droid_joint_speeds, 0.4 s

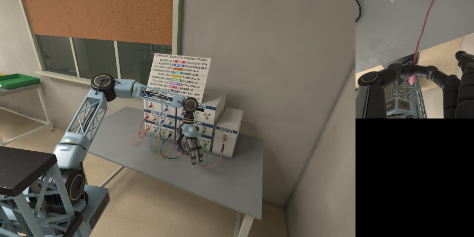R joints -9 60 -85 102 42 82 40, 448 -425 159, -31 3 -95, -57 -80 16, 0, tips 0 -13 158, 30 94 176, 0 7 160, -30 94 176. Torso joints 395. Base. Camera -340 -492 774, 88 13 -45, 16 -99 4

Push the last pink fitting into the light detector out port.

[-0.24, -0.30, 0.01, 0.20, -0.21, -0.64, -1.10, 1.00, 0.000, 0.000, 0.000, 0.000, 0.000, 0.000, 0.000, 0.000, 0.000, 0.000, 0.000, 0.000, 0.002, 0.000, 0.000, 0.000]
